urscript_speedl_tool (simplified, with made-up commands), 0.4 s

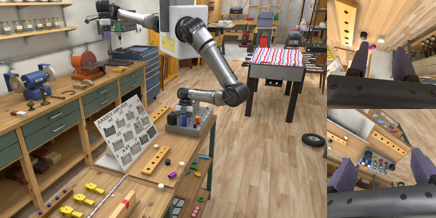R -346 180 1490, 0 100 0, -36 0 93, 94. L 98 639 1223, -9 89 -45, 98 0 -20, 44. Base. Camera 808, -1 41 91, 100 2 0

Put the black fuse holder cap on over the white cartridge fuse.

right: speedl(in_tool([0.000, 0.000, 0.000, 0.00, 0.00, 0.00]), a=5)
right: rq_move(0)
left: speedl(in_tool([-0.205, -0.095, 0.165, -0.39, 0.57, -1.11]), a=5)
left: rq_move(137)
set_base([0.000, 0.000, 0.000])
